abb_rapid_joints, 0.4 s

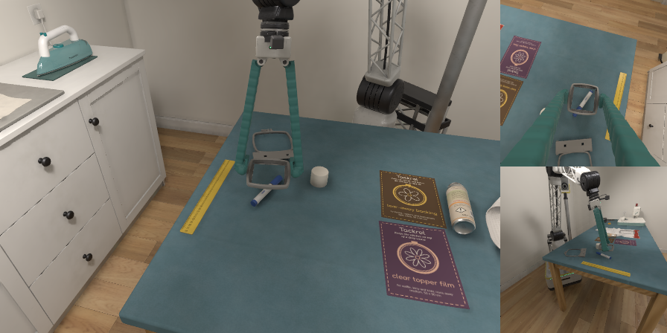R joints -17 16 100 13 51 -44, 813 310 99, 16 23 -96, 81 -58 0, 109. Torso joints 146. Camera 1196 888 613, -40 -70 -60, -87 50 -1
MoveAbsJ [-17.3,15.6,100.4,13.0,51.3,-44.0], vmax, fine, tool0;
g_MoveTo 109.4;
Set_torso [145.9];

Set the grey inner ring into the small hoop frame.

MoveAbsJ [-12.6,11.2,106.1,12.3,53.9,-52.2], vmax, fine, tool0;
g_MoveTo 100.8;
